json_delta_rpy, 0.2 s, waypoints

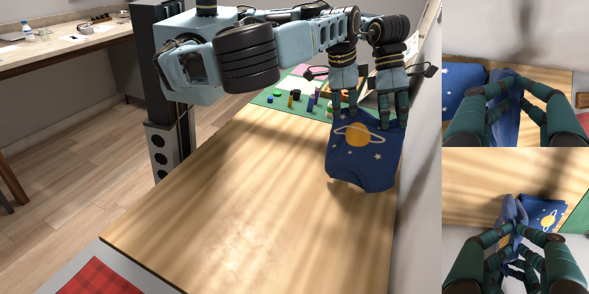R 476 -92 244, 29 12 -95, -3 99 12, 1, tips 19 -11 129, 19 7 128, -19 8 129, -19 -10 129. L 588 -114 236, 30 -38 -88, -12 -93 36, 2, tips 18 10 129, 19 -8 129, -19 -9 129, -19 9 129. Base. Camera 387 -802 584, -28 76 -58, 94 34 0

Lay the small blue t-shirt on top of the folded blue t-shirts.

{"right": {"position": {"x": 3.4, "y": 22.9, "z": -2.2}, "rotation": {"roll": -0.4, "pitch": -0.1, "yaw": 0.1}, "grip": 0.00, "thumb": {"thumb_x": -0.3, "thumb_y": 22.6, "thumb_z": -12.8}, "index": {"index_x": 0.0, "index_y": -31.8, "index_z": -23.9}, "middle": {"middle_x": 0.0, "middle_y": -34.3, "middle_z": -24.9}, "ring": {"ring_x": 0.0, "ring_y": 35.2, "ring_z": -26.1}}, "left": {"position": {"x": 4.2, "y": 21.4, "z": -2.8}, "rotation": {"roll": -0.1, "pitch": 0.1, "yaw": 0.0}, "grip": 0.00, "thumb": {"thumb_x": 0.3, "thumb_y": -22.7, "thumb_z": -13.8}, "index": {"index_x": 0.0, "index_y": 33.8, "index_z": -24.5}, "middle": {"middle_x": 0.0, "middle_y": 33.6, "middle_z": -24.6}, "ring": {"ring_x": 0.0, "ring_y": -34.4, "ring_z": -25.4}}, "base": {"forward": 0.0, "left": -0.1, "turn_left": 0.0}}
